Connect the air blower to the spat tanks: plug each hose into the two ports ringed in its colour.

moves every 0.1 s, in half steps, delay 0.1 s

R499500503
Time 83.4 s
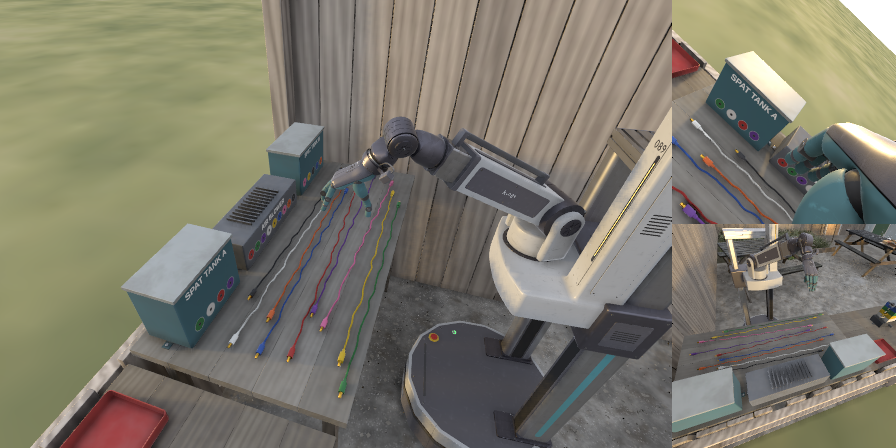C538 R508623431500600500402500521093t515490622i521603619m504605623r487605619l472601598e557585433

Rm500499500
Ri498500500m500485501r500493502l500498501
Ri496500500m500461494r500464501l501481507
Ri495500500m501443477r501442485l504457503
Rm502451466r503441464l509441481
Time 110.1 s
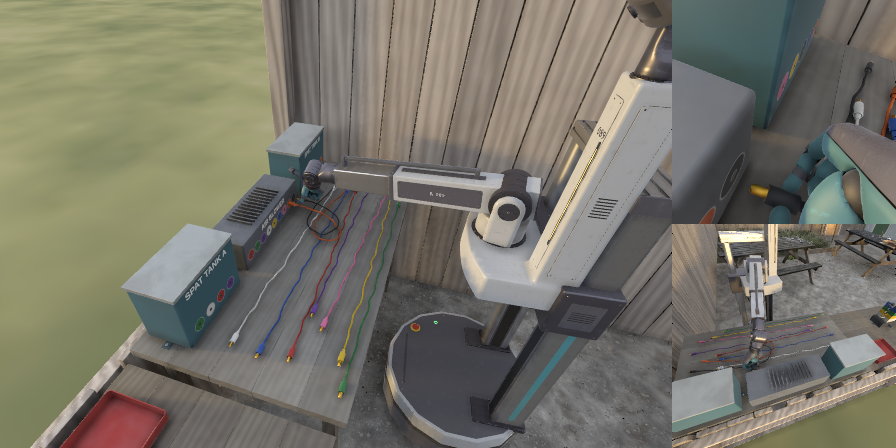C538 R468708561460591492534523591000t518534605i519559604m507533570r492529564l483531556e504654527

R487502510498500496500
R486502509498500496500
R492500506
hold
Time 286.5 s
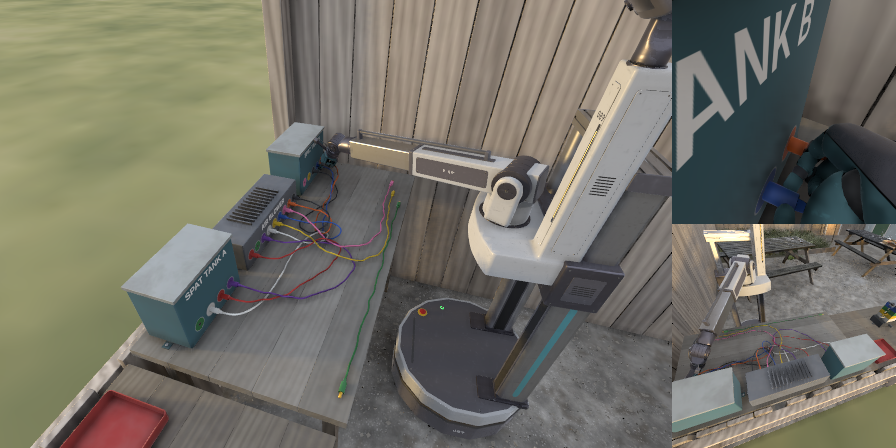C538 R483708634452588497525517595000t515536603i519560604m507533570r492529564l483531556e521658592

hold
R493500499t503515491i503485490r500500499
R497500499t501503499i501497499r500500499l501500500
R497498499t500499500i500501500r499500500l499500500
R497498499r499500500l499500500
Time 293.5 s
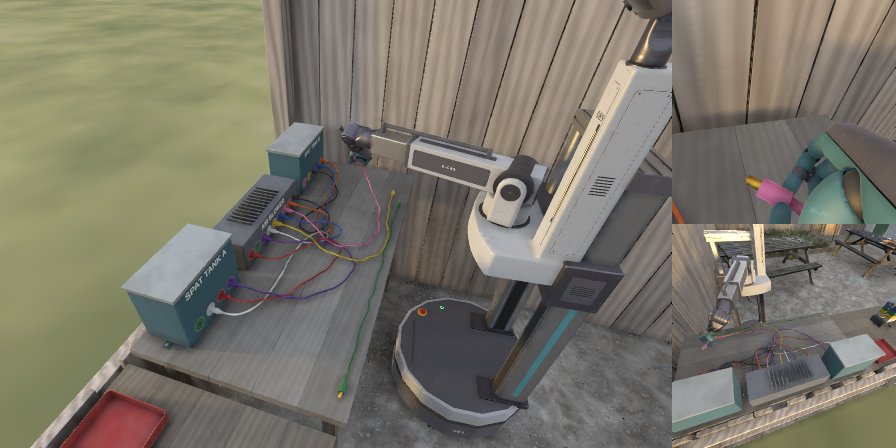C538 R521682601469592526582512556000t519536604i519559603m507533570r492529565l483531557e536634556

R385528473497444504500
R391546476497448504500
R402568480496450502500
R414582483496454502500
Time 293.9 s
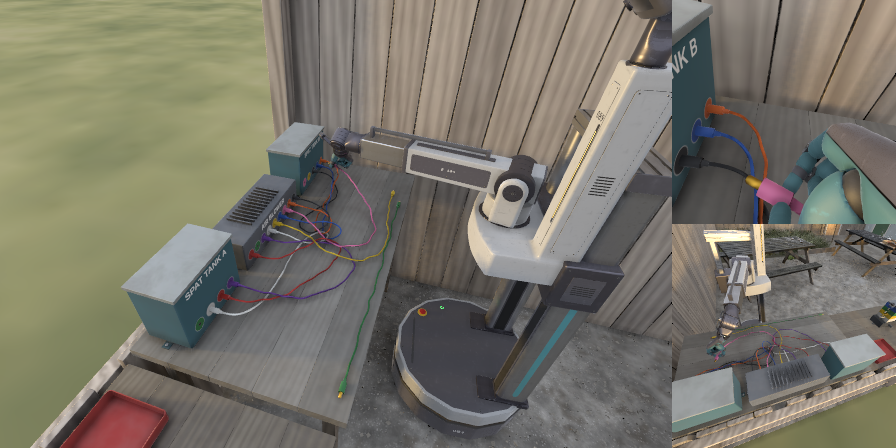C538 R498687595461591511555514582000t519536604i519559603m507533570r492529565l483531557e526638552

R429580490496464502500
R440572495496472502500
R456556501499484503500
R471542505
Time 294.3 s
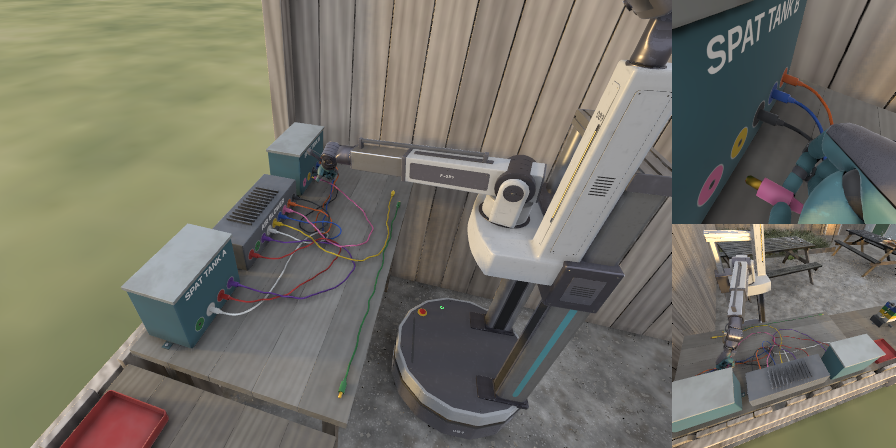C538 R482702592460592497531516594000t519536604i519559603m507533570r492529565l483531557e518651554

R484524503
Rt501518487i504481486m500500499l500500499
Rt500513490i503485489m500499498r500500497l500500498
Rt500509493i502489493
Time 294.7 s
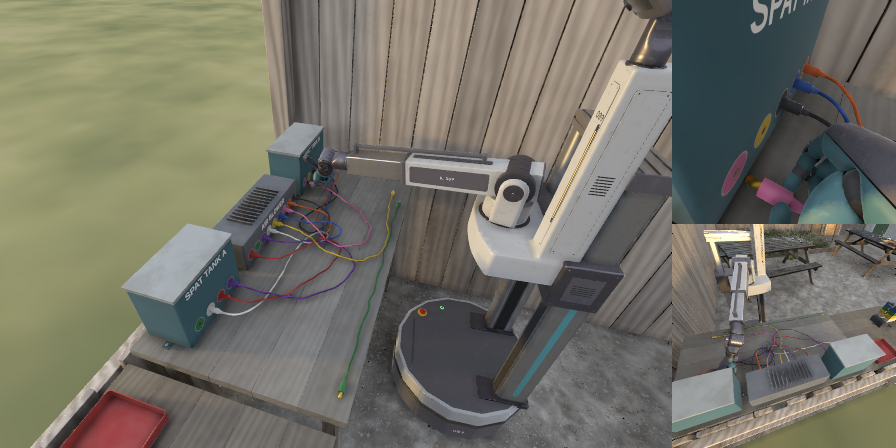C538 R478708592459591497528516595000t519536604i519559603m507533570r492529564l483531556e515656555

R499500503t500507494i502490494
R495502504m500500501l500500501
R492502506500498500500
R490502507499496503500
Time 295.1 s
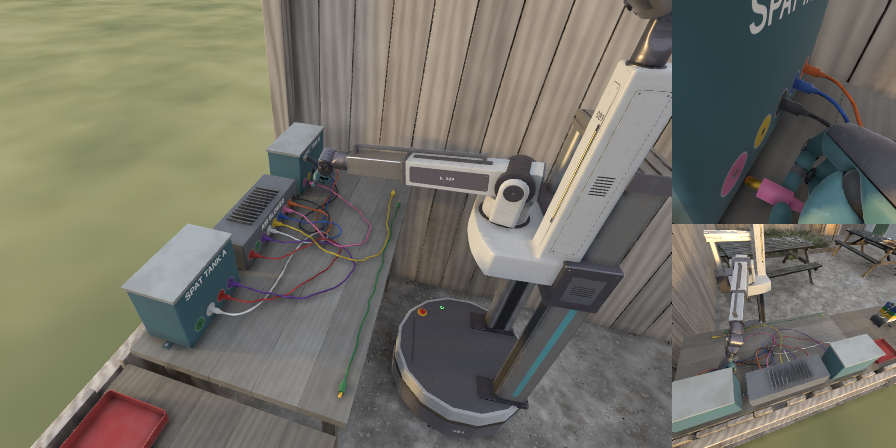C538 R478708593459591497528516595000t519536604i520560604m507532568r493528562l483531555e515656555

R489502505
R490502502
R490500502i500489493m500501500r499500500l501500502
R489500505
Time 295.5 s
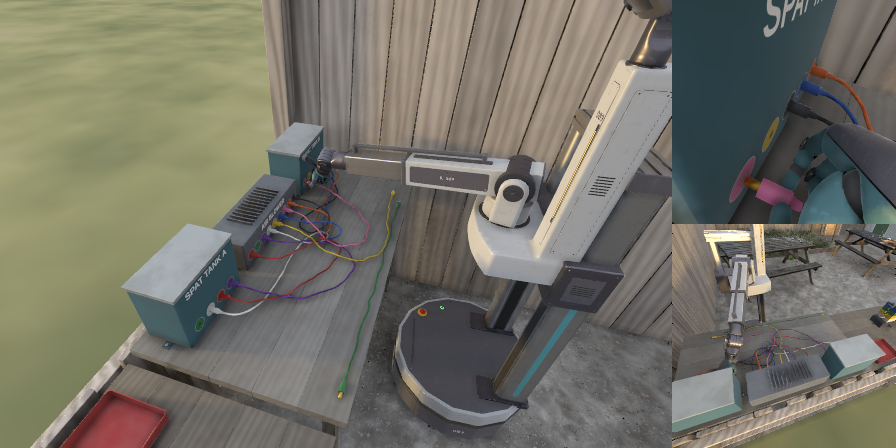C538 R476708594458591495526517595000t519536604i521560604m507532569r493528562l483531555e514656556

R489500505
R488500503t500508495
Rt501511493i503486491
R495502503t502513492i504484489
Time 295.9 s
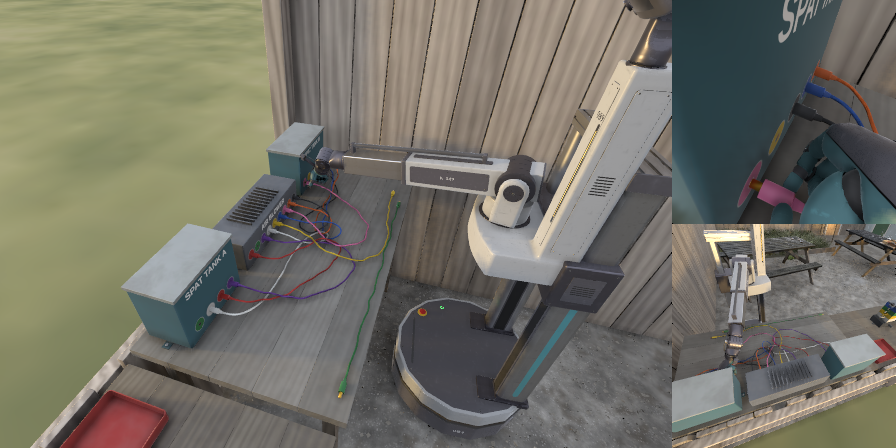C538 R475708594458591495526517595000t518536603i519560604m507533570r492528563l483531556e512656557

Rt503516489i505482486
Rt503518487i505480484
Rt504521485i506478482
R492500502500502500500
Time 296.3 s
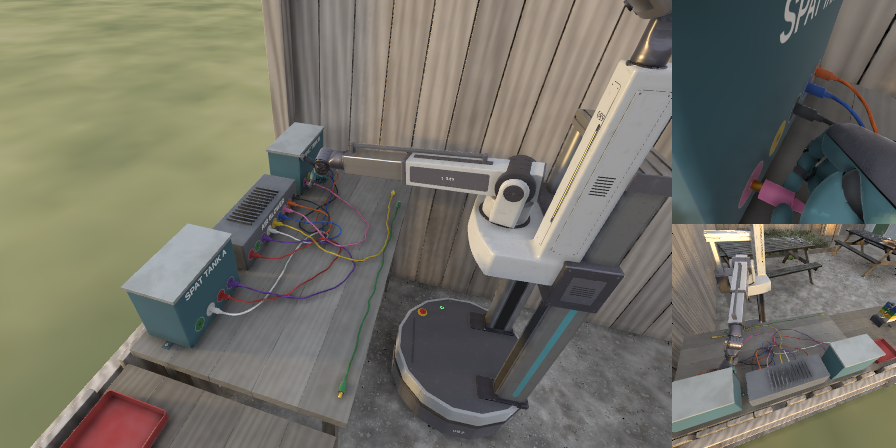C538 R474708595458591496526517595000t517536603i519559603m507533570r492528563l483531556e512657557

R483500501503506505500i505479483
R474498501503508507500
R471500500503504507500
R470500501501502506500t504521484i505479484
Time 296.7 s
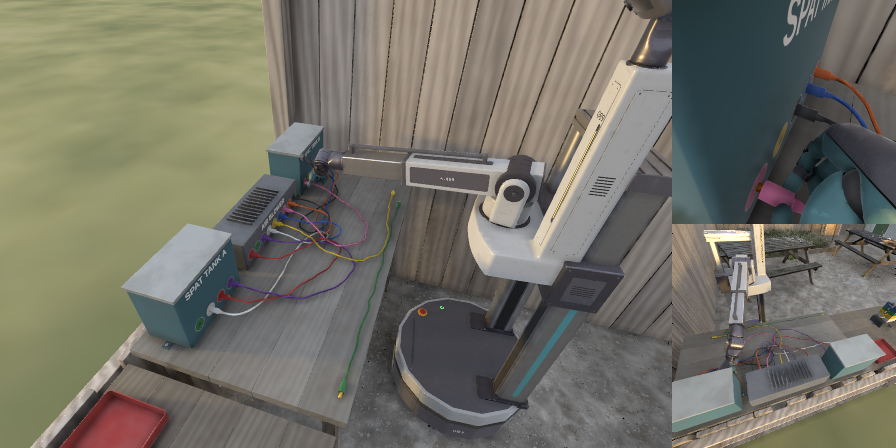C538 R473708595455589498529516594000t517536604i519559602m507533570r492528563l483531556e511657556

R474502501500500504500
hold
R481502502501498502500
R486502502
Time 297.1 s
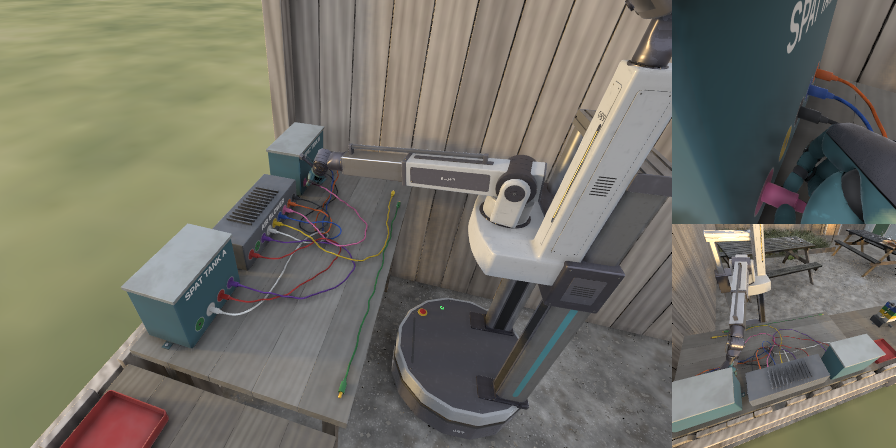C538 R471707595452588500530517594000t515537604i519559603m507533570r492528563l483531556e510658556

R492502502501498497500
R496502500
R496502500
hold
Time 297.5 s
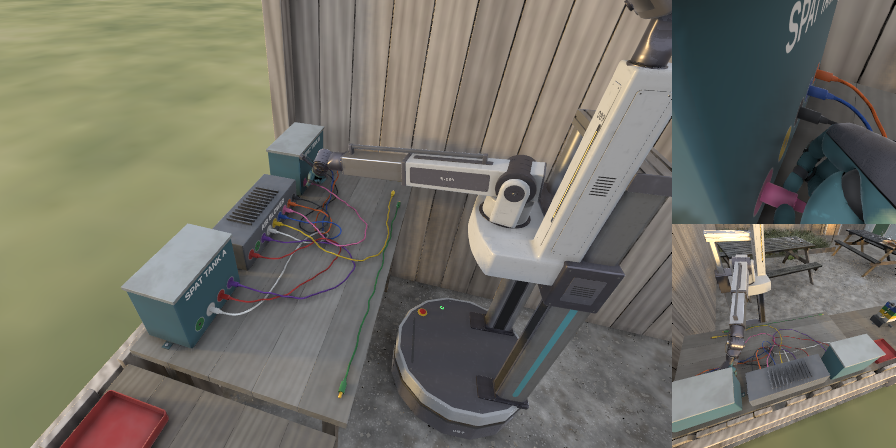C538 R471708595452588500530516594000t515536604i519559603m507533570r492528563l483531556e511658556

hold
R496502500t503515491i503486491
R496502502t500503499i500497499r500500499l500500501
R497500504t500499500i500501500r500500499l500500499
R499500503r499500500l501500500
R503496501t501499499r499500500l501500500
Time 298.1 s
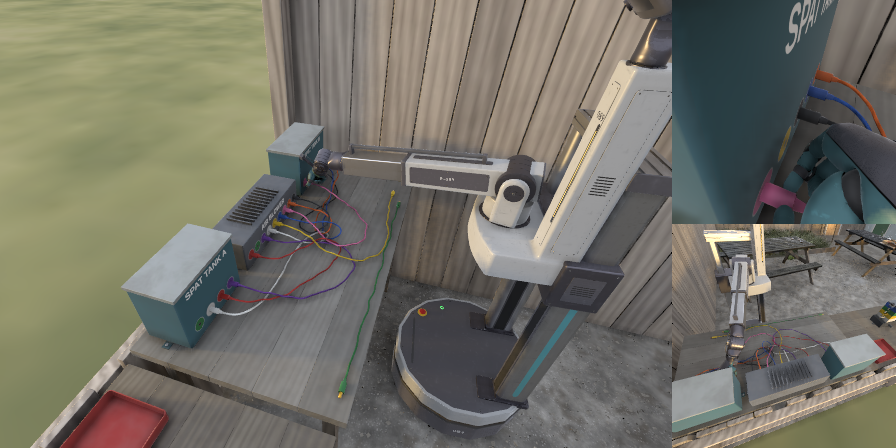C538 R471707595453588500529516594000t515535605i519561603m507533570r492528563l482531556e511657556

R506492499t501499499i500500499r500500501
R516478497t500496499i499503500r501500500
R528466493500502500500t501492501i499507501m500502505r500501505l500500506
R546456489500514500500i499506502m500501510r500501506l500499507
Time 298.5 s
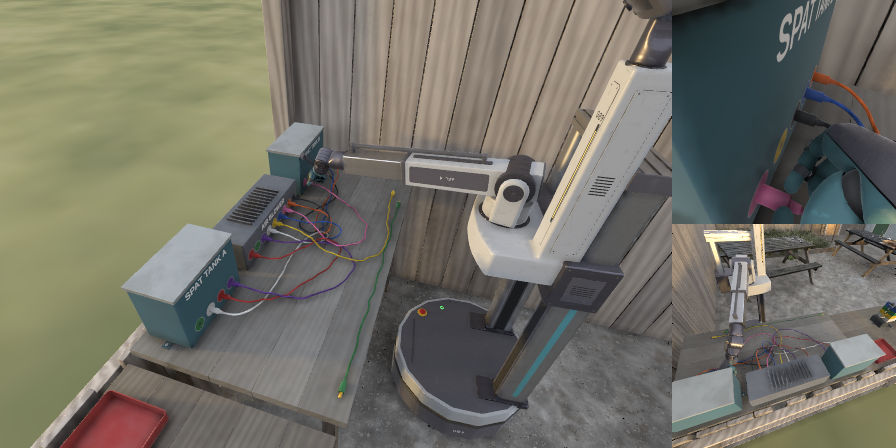C538 R473705595453588500529516594000t516533604i519562603m507533570r492528564l483531556e513655556

R566452484501526497500t501497500m500500510l500500506
R588460480501538497500m500502509r499502507l500500506
R606474481501546497500r499502506l500502508
R617486480502552495500m499502504r499502506
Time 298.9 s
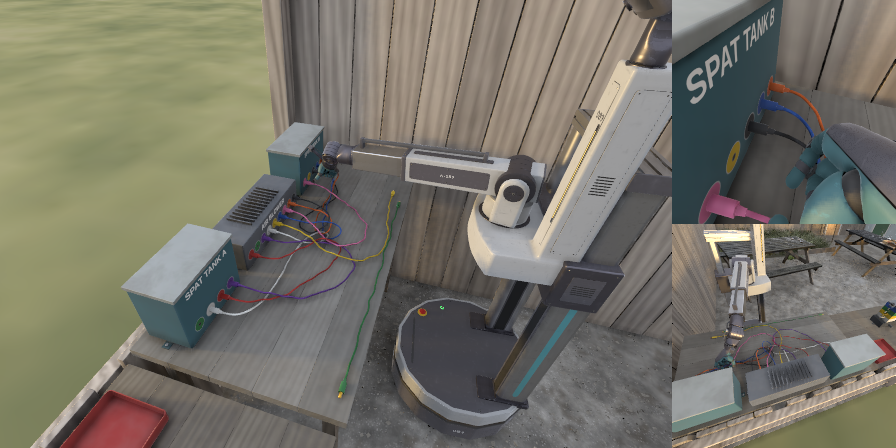C538 R484697593454588506541516590009t517527605i518568605m507533580r492529571l482530562e521647550

R619494479502556495500m499501503
R619498479502558495500r500500501l500501502
R617500480501560493500m500501502
R617502480499560494500
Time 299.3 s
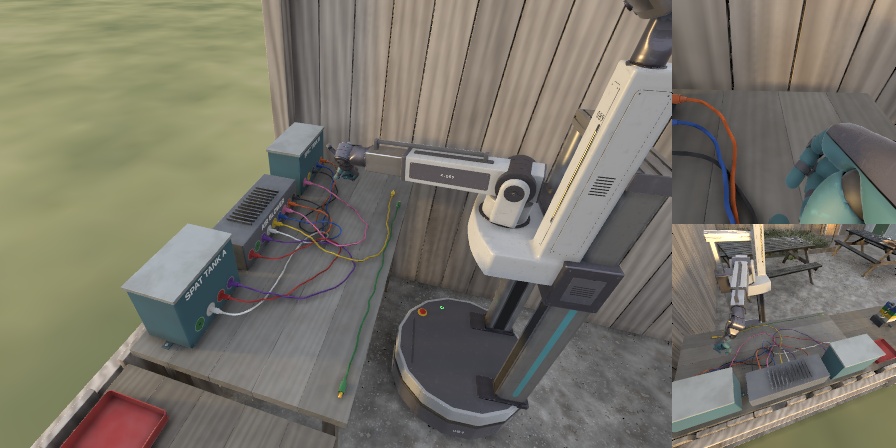C538 R511694588462589525575513565010t517527604i518568605m506536585r491532578l482532569e533646543

R617502480499560494500l500500501
R618504482499558494500
R618508482499558494500
R616516483497556495500
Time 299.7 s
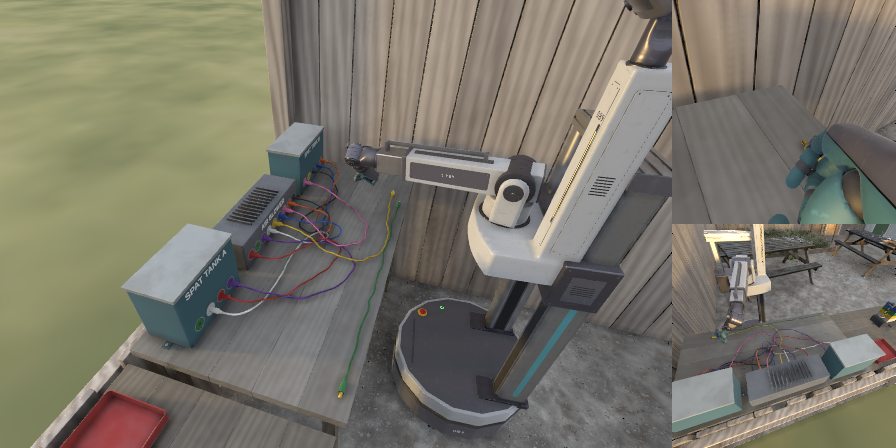C538 R537694584478590538595511529010t517527604i518568605m506536586r491532578l482532570e543646542

R611526483497552495500
R594536489497542495500
R575542495497532495500
R548544504498518496500
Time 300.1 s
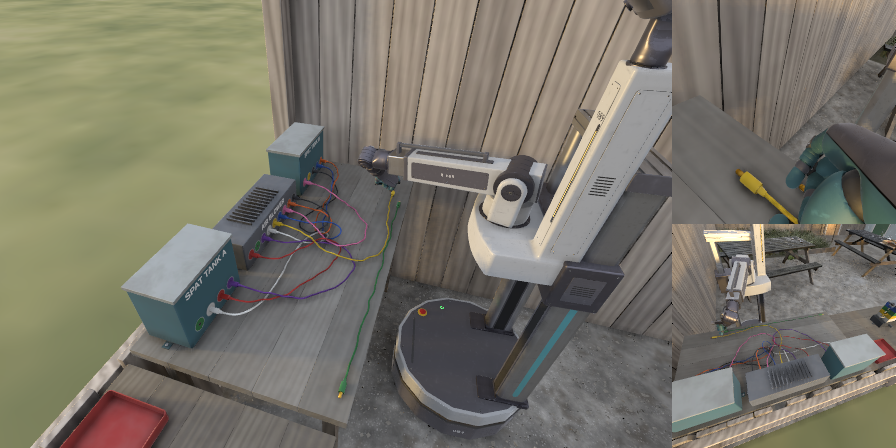C538 R560699581495591542599509494010t517527604i518568605m506536586r491532578l482532570e554650544

R526538508
R511524508
hold
hold
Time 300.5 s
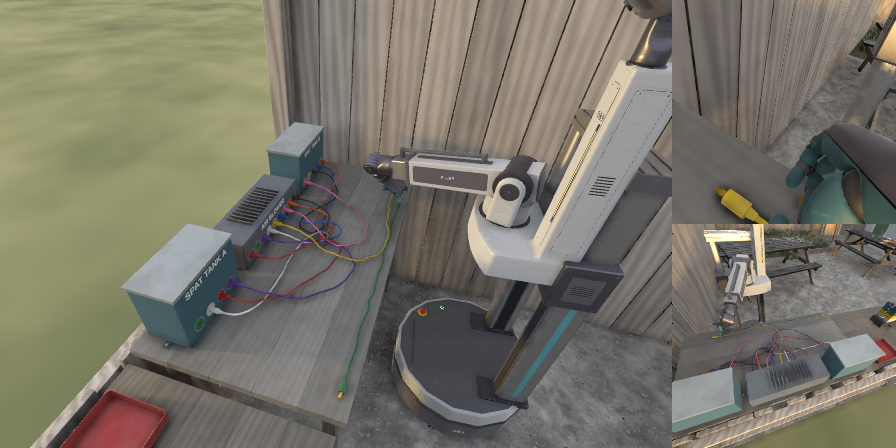C538 R567707582499591542599507486010t517527604i518568605m506536586r491532578l482532570e559656547

hold
R500506513500506500500
R502514528500510500500
R504528536500514500500
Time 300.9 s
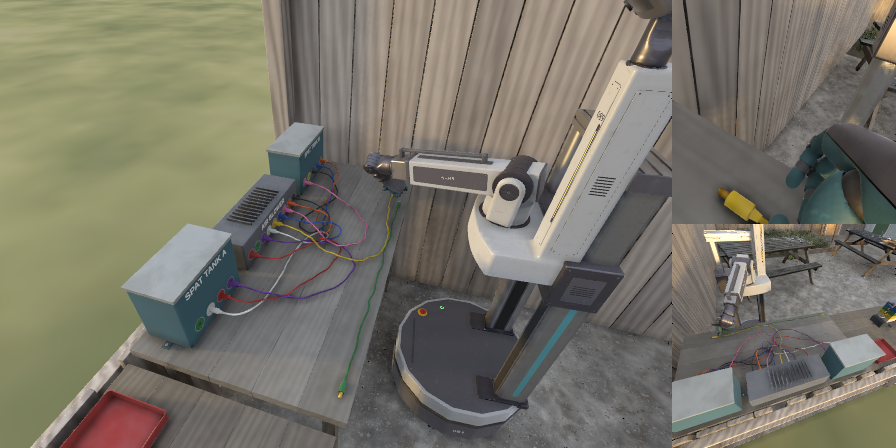C538 R567707583500591541598507483010t517527604i518568605m506536586r491532578l482532570e558656548

R504538536500516500500
R501540526500512500500
R501536515
R501528506
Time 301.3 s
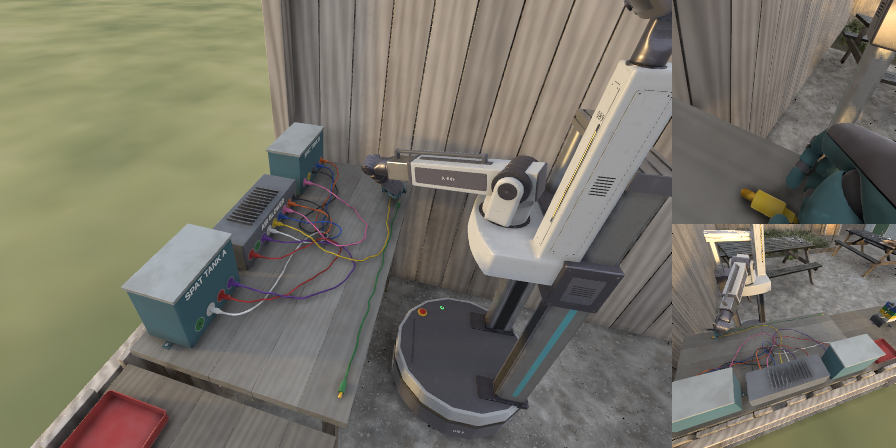C538 R568715590504591541596507474010t517527604i518568605m506536586r491532578l482532570e556662557

R499518503
R498510501
hold
Ri500500501
hold
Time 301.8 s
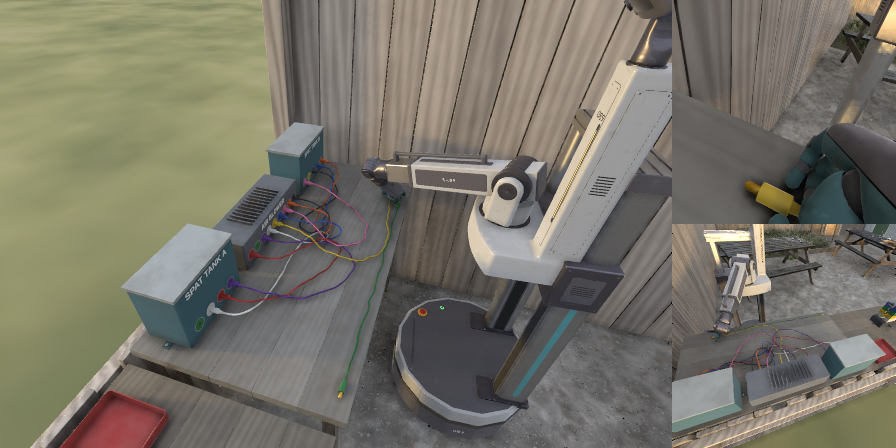C538 R569718590504591541596507474010t517527604i518568604m506536586r491532578l482532570e556666558

Rt501502500
Rt501505500i500496501
hold
Ri500496500
Rt500502500i501496500
Ri501496500
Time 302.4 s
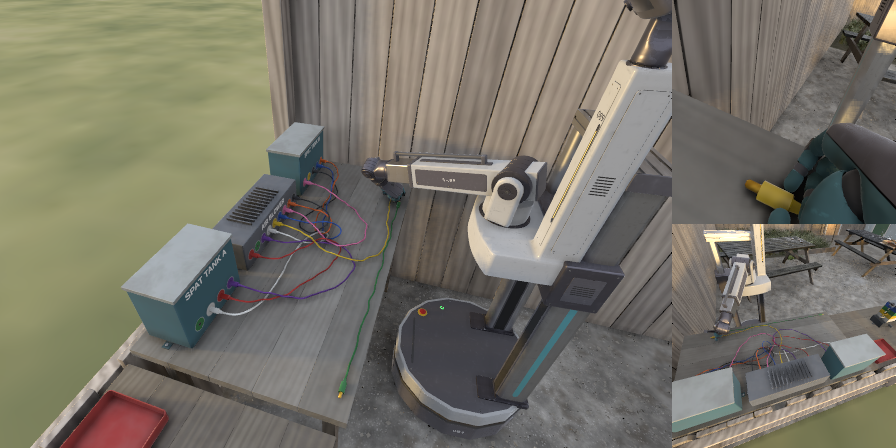C538 R569718590504591541596507474004t518532604i518564605m506536586r491532578l482532570e556666558

Rt499502500i500496500
Rt500503498i500496498
R498502501t501514492i502487491m500499497r500499496l501500498
Rt503522485i505480484m500498496l502499496
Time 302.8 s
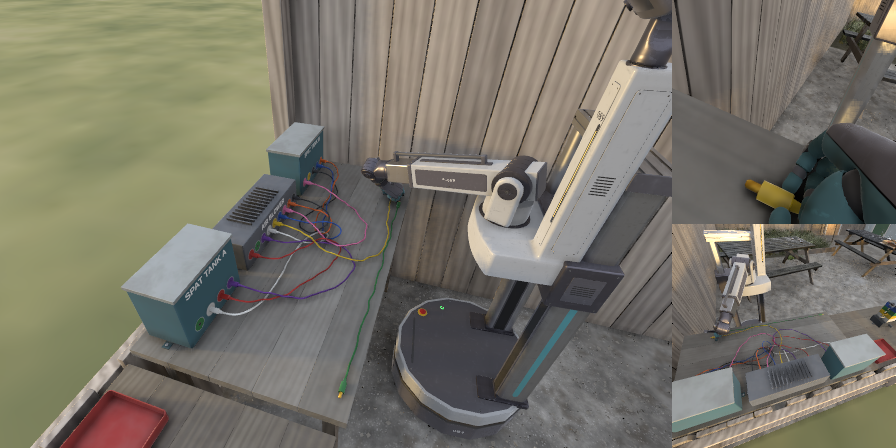C538 R569718590504591541596507475001t517533604i519560604m506536586r491532578l482532570e556666558

R498498501t502517490i501484489m500498496r500499496
R498486501t503512493i499490495m500498496r500499496l502500496
R496470500t503510494i500492496m500498496r500499496l501499496
R487448502498490501500m501499496r500499496l501499496
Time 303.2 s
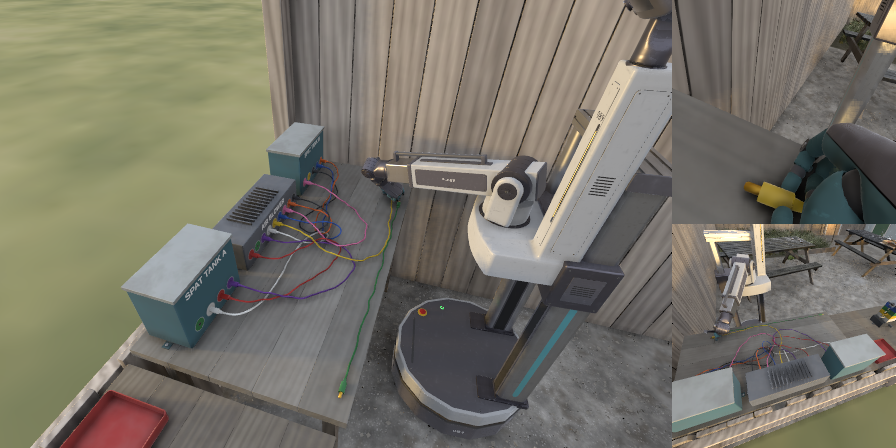C538 R568717590504591541596507475000t517535604i521558603m506534582r491530574l483531566e556665558

R476432505498480501500i500490494m501499496r500499496l501499496
R453420509500464500500m500499496r500499496l501500496
R427416515501452502500t501511492i503487491m500499496r500499496
R405430519500444504500t501514491i503484490m500499496r500499496
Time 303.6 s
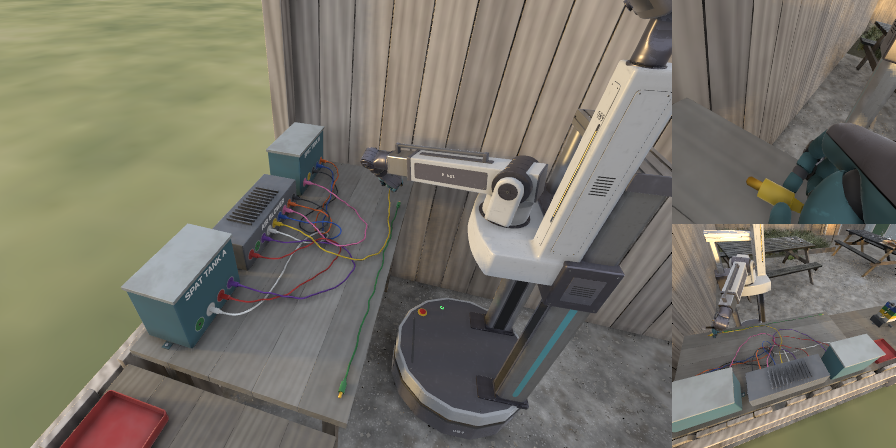C538 R563704591498591540599508488000t519535604i519560604m507533577r492529570l484530560e555654555

R389448522500438504500t501516489i504482487m500500496r500500496l500501498
R381472523499436503500t502519487i505480485m500500497r500500496
R381488523499436503500t502521485i504479483m500500497
R378498522498436505500t502522484i505478482r500500497
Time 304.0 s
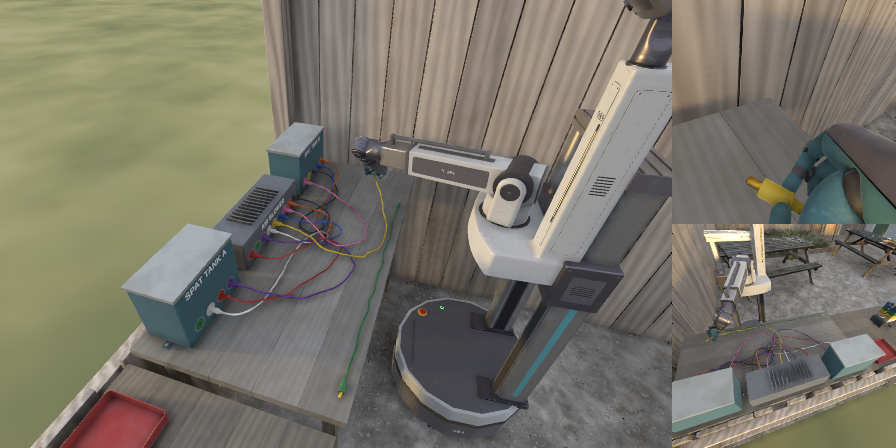C538 R541693595480592534595510530000t519535604i519559604m507532572r492528566l483531557e546644552

R380500522498436505500
R379504524497434504500t502522483
R377510525497434504500
R377526525497438504500
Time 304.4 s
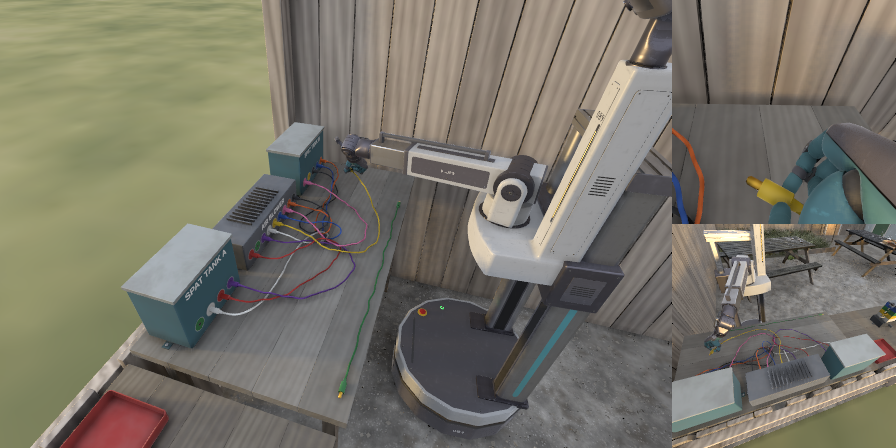C538 R516693599465592519572513568000t519536604i519559604m507532570r492528564l483531556e536643555

R379540524497440504500
R395552521496448502500
R418554519496462502500
R441548515499478503500
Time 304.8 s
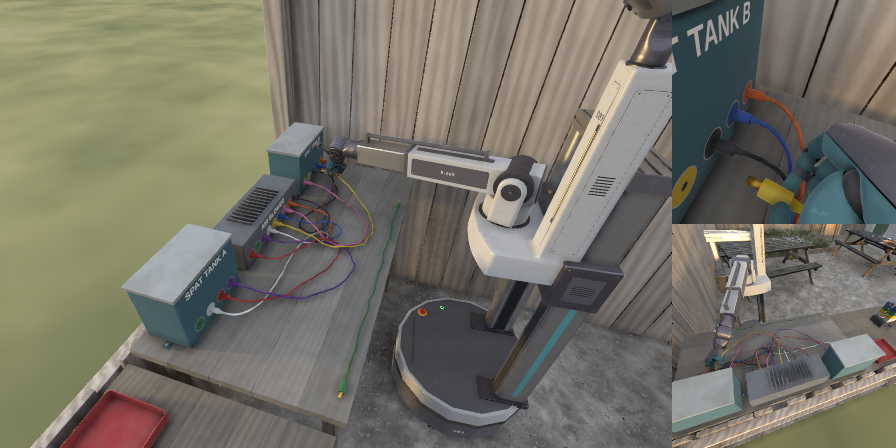C538 R492700604460592501538515591000t519536604i519559604m507532570r492528564l483531556e524649562

R461540512499490503500
R480524505
Rt502520484i505479483
Rt501516488i504483488m500500499r500500497l500500499
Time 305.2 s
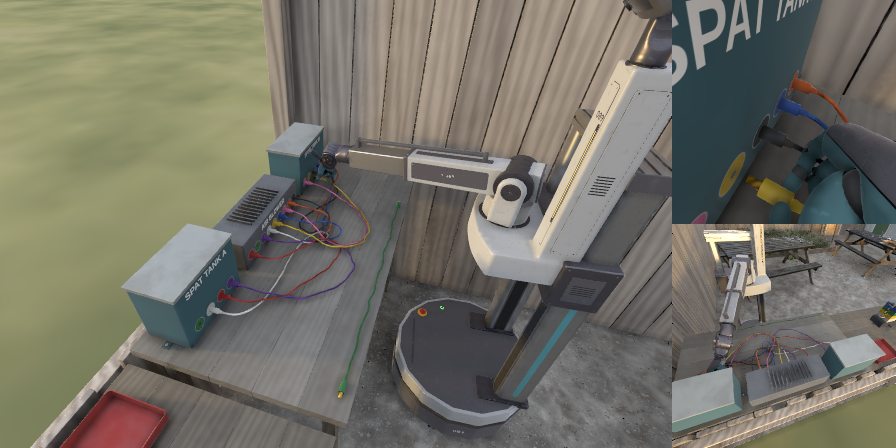C538 R483708606460591496528517594000t519536604i519559604m507532570r492528564l483531556e518656567

Rt500512491i503487491m500500498
Rt499508494i502490494m500500499
Rr500500499l501500501
R495502503502498504500m500500501
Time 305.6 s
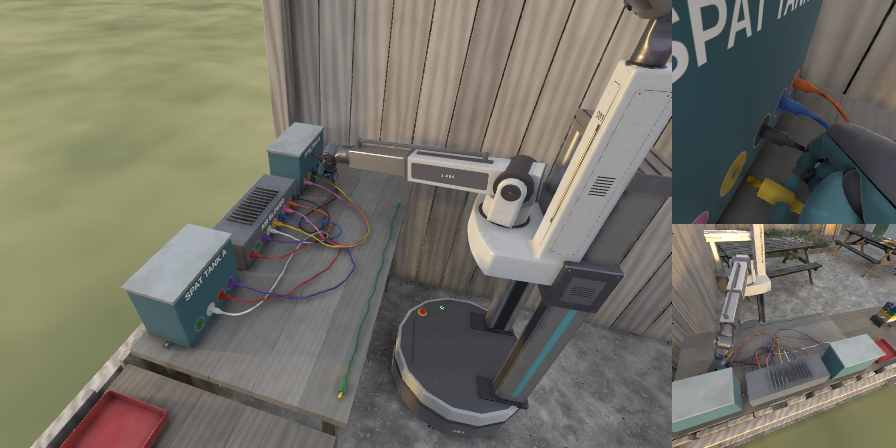C538 R483708606459591496528517594000t519536604i519560604m507532569r492528563l483531555e518656567

R491502504503494505500
R489502505503494505500
R489500505
R488500503
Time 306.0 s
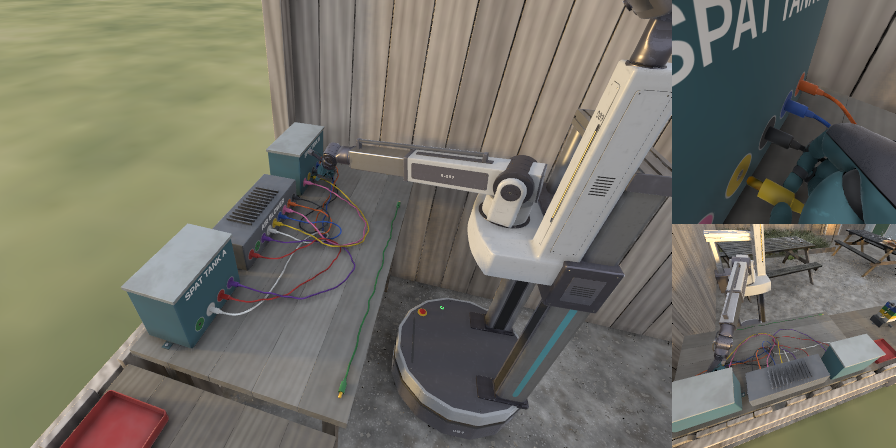C538 R481708606457590496525516595000t518536603i519560604m507532569r492528563l483531555e519657567

R490500502
R490500502
R489500505
R489502505
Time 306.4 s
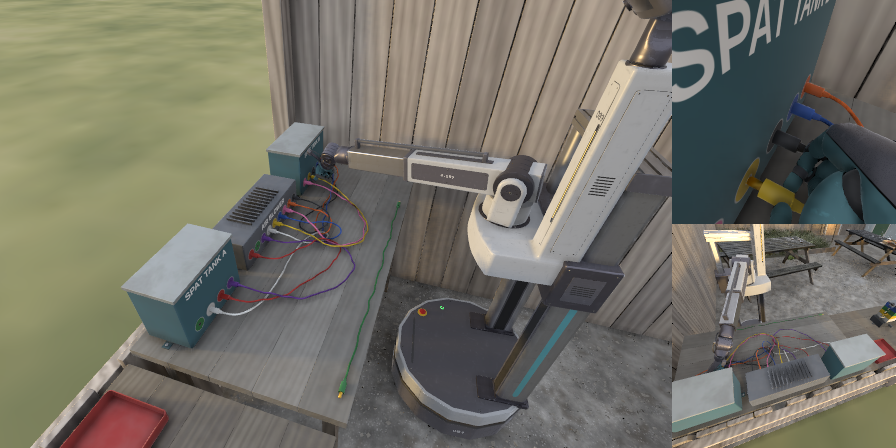C538 R479708607457590496525516596000t518536603i519560604m507532569r492528563l483531555e517657568

Rt501509494i503487492r499501500l500500502
Rt501512492i503485490
Rt502515491i504483488
Rt502517489i504481486r500500499l501500501
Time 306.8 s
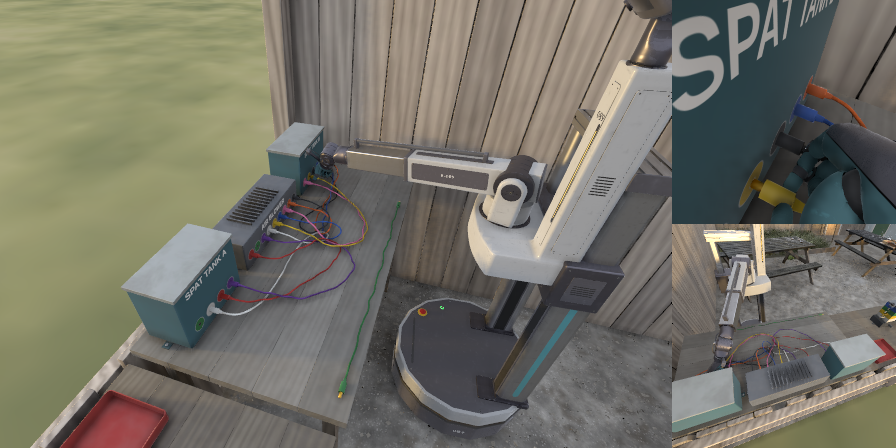C538 R478708607456590496525516595000t517536603i519560604m507532569r492529564l483531556e516657568

R492500502t503520486i505478483
R483500501502504504500t503522484i505478481
R474500501501508506500t504524482i506476480
R471502500501506506500i506476481
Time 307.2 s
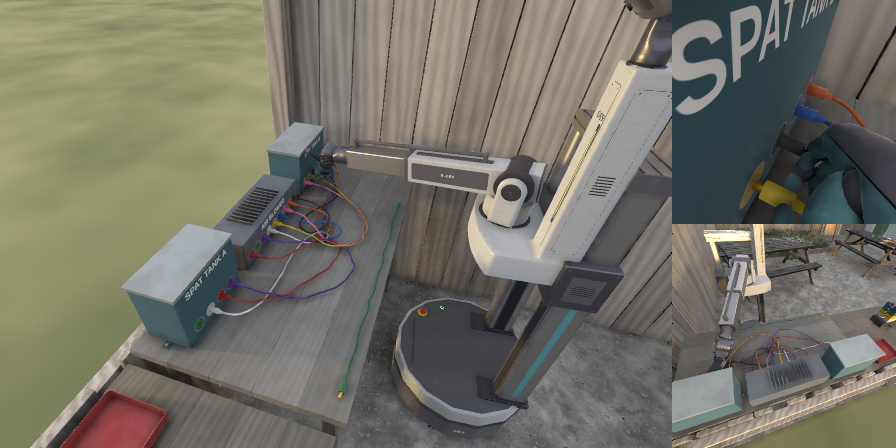C538 R478708608455589497526516595000t517536604i519559603m507532569r492529564l483531556e516657568

R469500499
R471502499
hold
R480504500500498500500
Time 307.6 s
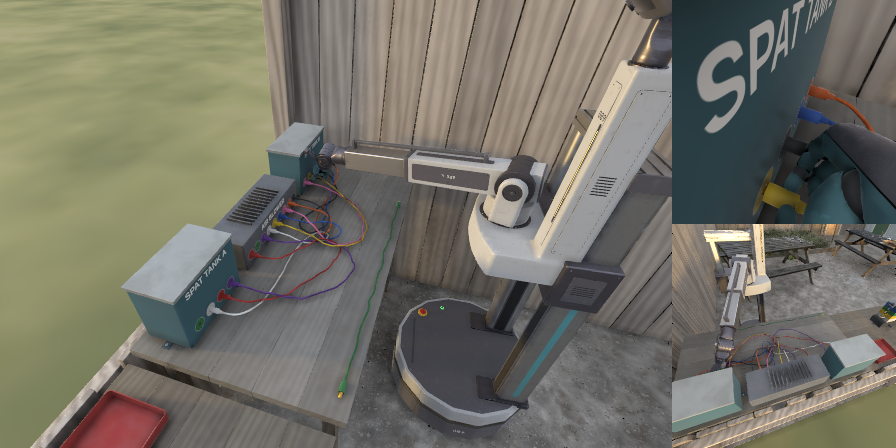C538 R475707608452588499529516594000t514537603i519559603m507532569r492529564l483531556e514658568

R485504501
R491504500
R497504499
hold
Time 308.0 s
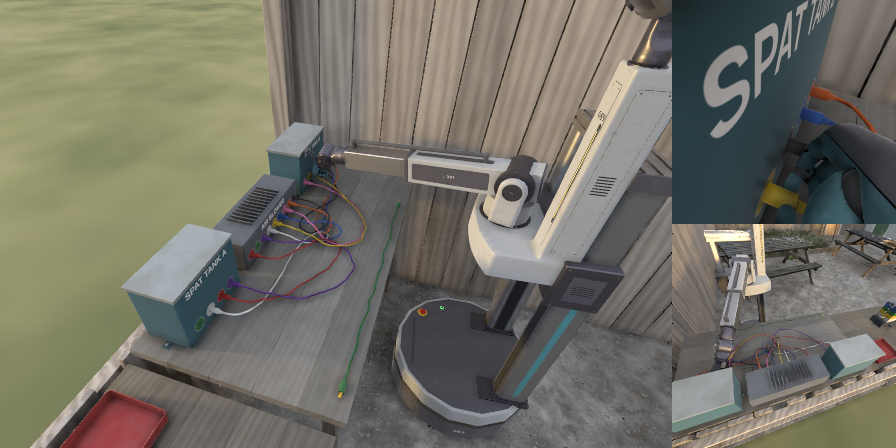C538 R475707608452588499528517594000t515537604i519559603m507532569r492529564l483531556e514658568

R495504498
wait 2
R496502500t504518488i504482488
R498502501t501506497i501494497r500500499
R498500501t500499500i500501500r500500501l500500499
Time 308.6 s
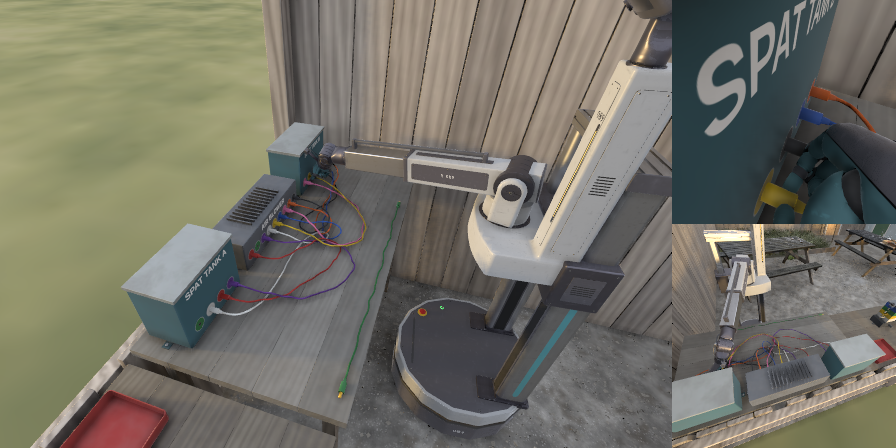C538 R475707608452588499528517595000t515536604i519559603m507532569r492529564l483531556e514658568

R500500500r499500500l500500499
R502496499t500499499r500500499l500500501
R506492499t500499499i500500499r500500499l500500501
R514480496t500496501i499502500
R522468494t501492500i499507501m500501506r500500503l500499504
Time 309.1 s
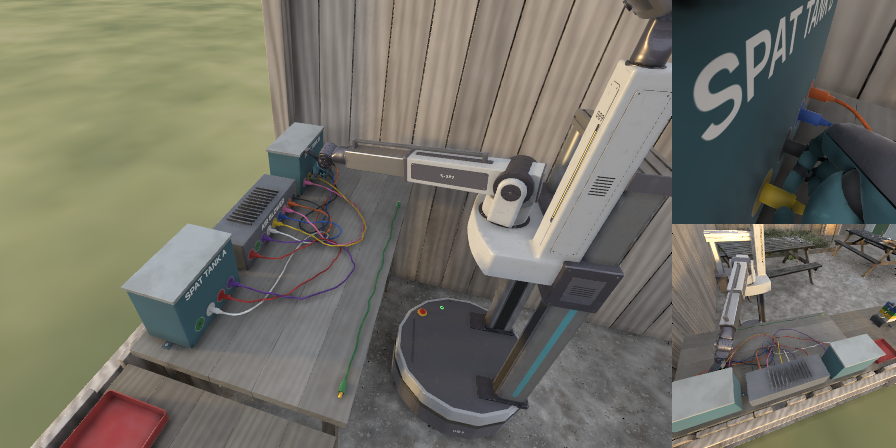C538 R476707608452588499528516595000t515534604i519562603m507532569r492529564l483531556e515657568

R531454490t502493501m500502507r500501507l500499507
R539444488t502496499m499502511r500501505l500500506
R544442486m499502511r500500503l500501508
R543446488i500500501m500501506r499501503l500501506
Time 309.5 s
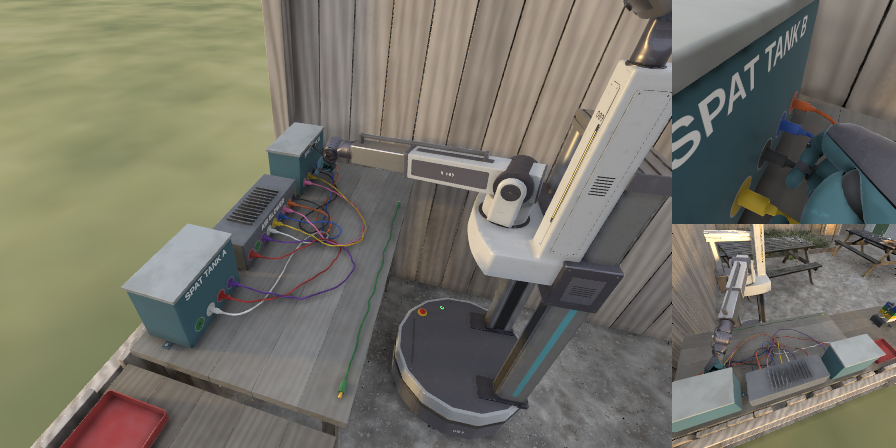C538 R482698606452588499528516595009t517527605i518568604m507533577r492529570l482530562e522649565

R535458490m500501503r499501503l500501505
R525470492m500501503r500501503l500502504
R514486496r500501503l500501502
R504496498m500501502r500501503l500501502
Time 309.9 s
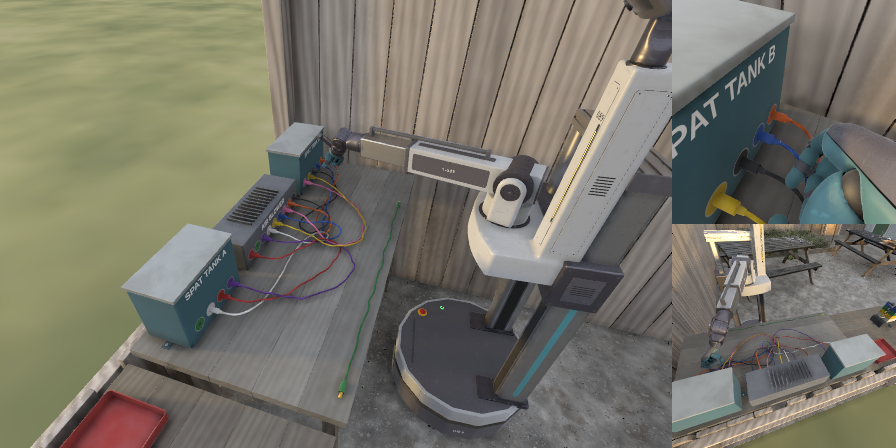C538 R490688604452588499528517595010t517527604i518568605m506535584r492530575l482532568e529641563

Rm500501501
Rl501500502
B500501500
B501509500
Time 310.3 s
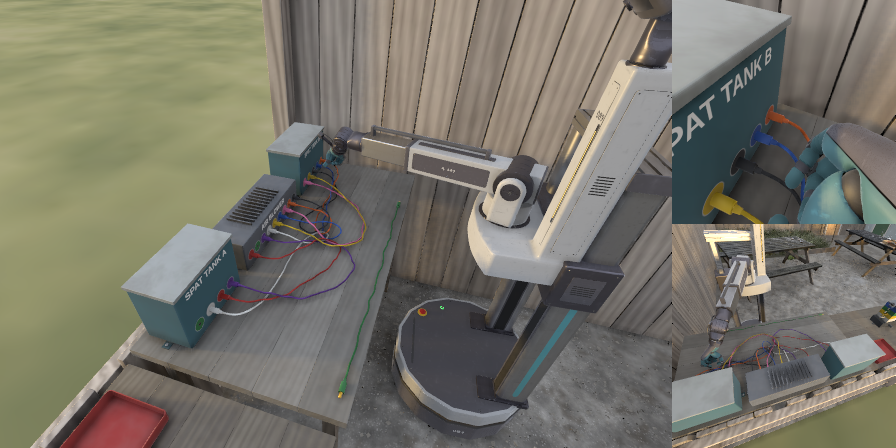C538 R491688604452588499528517595011t517527604i518568605m506536587r492531578l482532570e530640563

B502524500
B504539500
B505550500
B506554500
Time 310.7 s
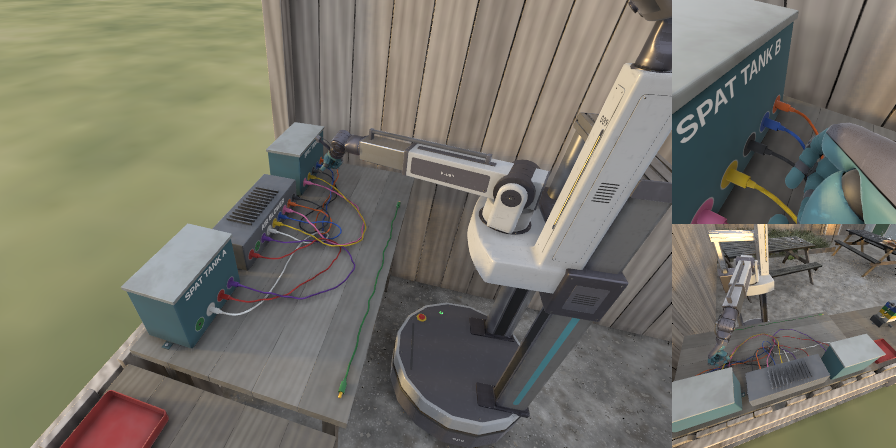C538 R487688593452588498528517595011t517527604i518568605m506536587r492532578l482532570e527640554

R498500501 B505550500
B504539500
B502524500
hold
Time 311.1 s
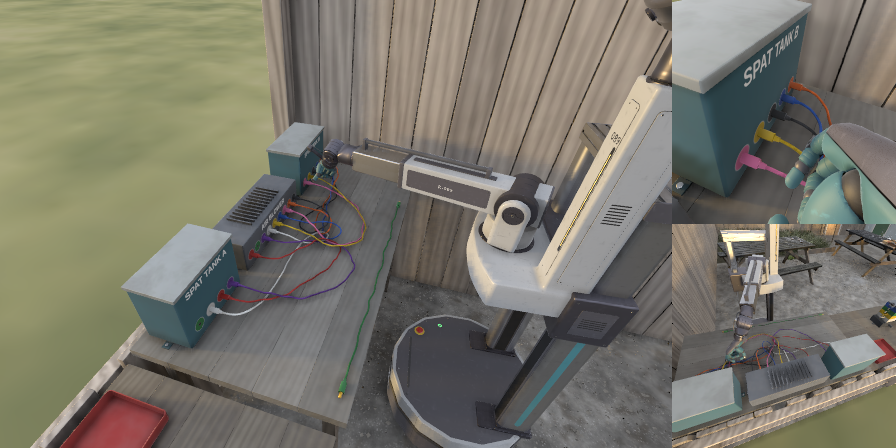C538 R481688574453588499528516595011t517527604i518568605m506536587r492532578l482532570e521640535

hold
hold
hold
hold
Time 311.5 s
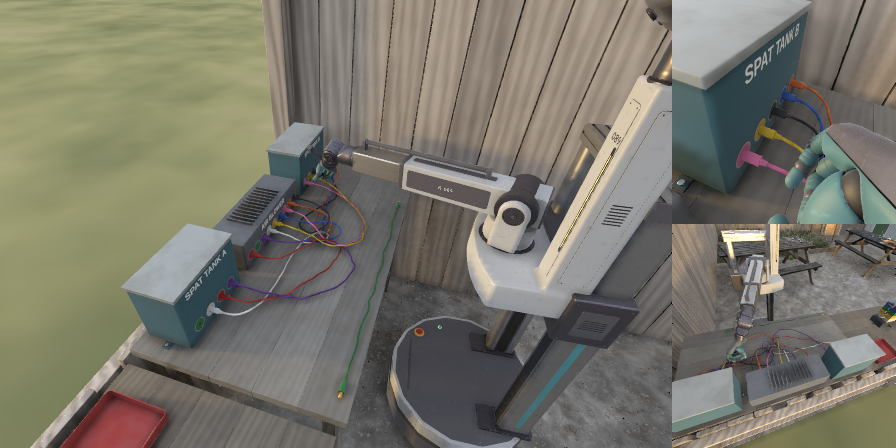C538 R481688574452588498528517595011t517527604i518568605m506536587r492532578l482532570e520640533

hold
hold
R515490495
R533478491500504500500
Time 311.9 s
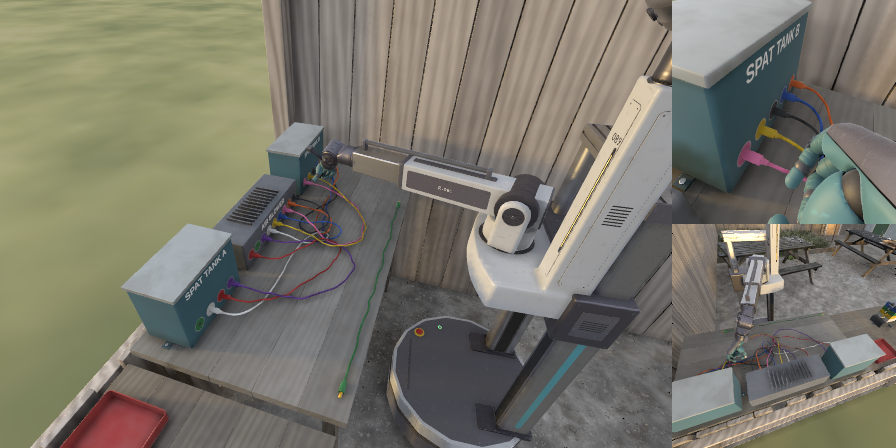C538 R481688573452588499528517595011t517527604i518568605m506536587r492532578l482532570e520640533

R559476485502516499500
R577484481501532497500
R594502478501544497500
R602518478501554497500
